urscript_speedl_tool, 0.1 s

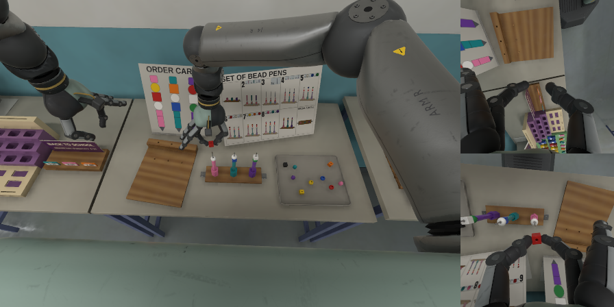R -64 546 377, -4 98 -18, -99 -6 -10, 12, tips 0 -17 145, 23 92 138, 0 13 147, -23 92 138. L -360 429 335, 1 100 0, -33 0 -94, 27, tips 0 23 144, 23 -100 131, 0 -22 146, -23 -102 129. Base. Head 2 59. Camera 763, 0 86 52, 100 0 0

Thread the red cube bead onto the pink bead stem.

speedl(in_tool([0.052, -0.014, 0.028, 0.00, 0.00, 0.00]), a=5) # right
rq_move(255) # right
set_thumb([0.000, 0.000, 0.000]) # right
set_index([0.000, 0.000, 0.000]) # right
set_middle([0.000, 0.000, 0.000]) # right
set_ring([0.000, 0.000, 0.000]) # right
speedl(in_tool([0.000, 0.000, 0.000, 0.00, 0.00, 0.00]), a=5) # left
rq_move(200) # left
set_thumb([0.000, 0.000, 0.000]) # left
set_index([0.000, 0.000, 0.000]) # left
set_middle([0.000, 0.000, 0.000]) # left
set_ring([0.000, 0.000, 0.000]) # left
set_base([0.000, 0.000, 0.00])
set_head([0.00, 0.00])
